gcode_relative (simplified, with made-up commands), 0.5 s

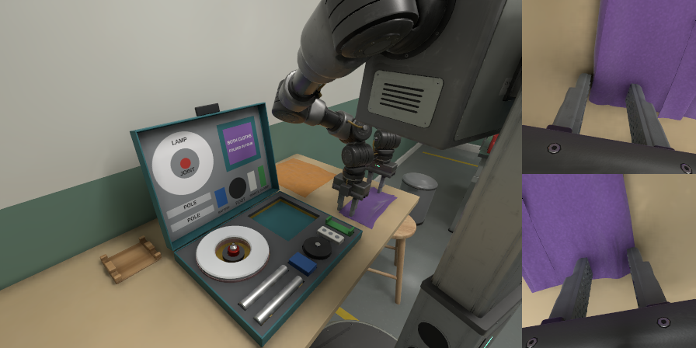R 349 -261 14, 0 0 -100, 96 27 0, 36. L 288 -47 14, 0 0 -100, -96 -27 0, 36. Base. Camera -225 582 546, 77 -43 -47, -48 -88 2

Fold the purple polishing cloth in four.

T1 G91 G1 X-3.2 Y-0.1 Z-0.5 A-0.1 B0.0 C0.0 S29.9
T2 G91 G1 X-2.3 Y-0.9 Z-0.9 A0.0 B-0.3 C-0.1 S30.0
